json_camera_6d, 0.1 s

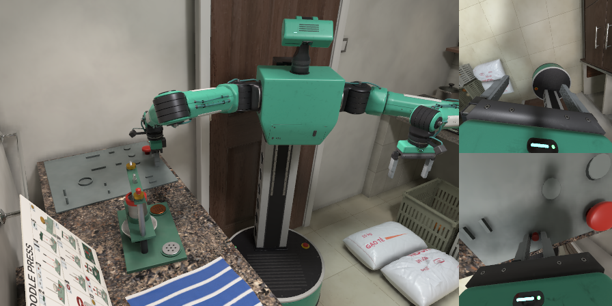R -323 41 1567, -4 87 48, -30 -47 83, 23. L 619 73 1227, -3 88 48, -100 0 -8, 110. Base. Camera 814, 3 -88 -47
{"right": {"position": [-0.323, 0.041, 1.567], "rotation": [-0.953, 0.112, -0.280, -0.299, -0.471, 0.830], "gripper": 0.023}, "left": {"position": [0.619, 0.073, 1.227], "rotation": [0.068, 0.478, -0.876, -0.997, 0.003, -0.076], "gripper": 0.110}, "base": [0.000, 0.000, 0.000]}

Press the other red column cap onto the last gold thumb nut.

{"right": {"position": [-0.323, 0.041, 1.567], "rotation": [-0.954, 0.111, -0.280, -0.299, -0.469, 0.831], "gripper": 0.000}, "left": {"position": [0.619, 0.073, 1.227], "rotation": [0.068, 0.477, -0.876, -0.997, 0.003, -0.076], "gripper": 0.110}, "base": [0.000, 0.000, 0.000]}
